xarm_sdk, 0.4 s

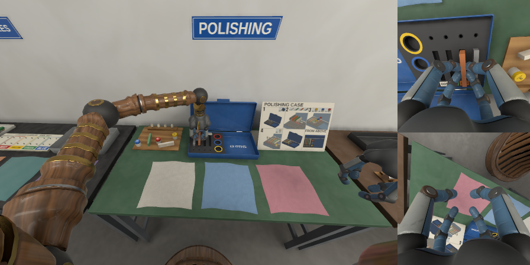R 359 -530 1079, 0 0 -100, 34 94 0, 50, tips 0 -35 179, 34 0 179, 0 34 179, -34 0 179. L 733 22 919, 0 1 -100, -66 75 0, 15, tips 0 17 178, 17 -3 177, 1 -17 177, -16 3 177. Base. Camera 120 1 1503, 75 3 -66, 4 -100 0
right.set_servo_cartesian([359.0, -529.7, 1079.2, -180.0, 0.0, 160.0])
right.set_gripper_position(216)
right.move_thumb(0.0, -35.1, 179.1)
right.move_index(34.1, 0.0, 178.9)
right.move_middle(0.0, 34.1, 178.9)
right.move_ring(-34.1, 0.0, 178.9)
left.set_servo_cartesian([733.5, 22.1, 919.1, 179.9, 0.4, -138.4])
left.set_gripper_position(63)
left.move_thumb(0.0, 16.9, 177.7)
left.move_index(16.8, -3.5, 177.2)
left.move_middle(1.4, -17.2, 176.9)
left.move_ring(-16.2, 2.7, 176.6)
base.move(0.0, 0.0, 0.0)

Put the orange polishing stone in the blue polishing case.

right.set_servo_cartesian([358.8, -529.8, 1079.1, -180.0, 0.0, 160.0])
right.set_gripper_position(217)
right.move_index(34.5, 0.0, 179.1)
right.move_middle(0.0, 34.5, 179.0)
right.move_ring(-34.5, 0.0, 179.0)
left.set_servo_cartesian([734.2, 21.3, 915.3, 179.9, 0.4, -138.1])
left.set_gripper_position(0)
left.move_thumb(2.0, 5.2, 171.5)
left.move_index(1.8, 9.7, 168.2)
left.move_middle(-9.5, -3.0, 168.2)
left.move_ring(-3.2, -9.3, 169.6)
base.move(-0.1, 0.0, 0.0)
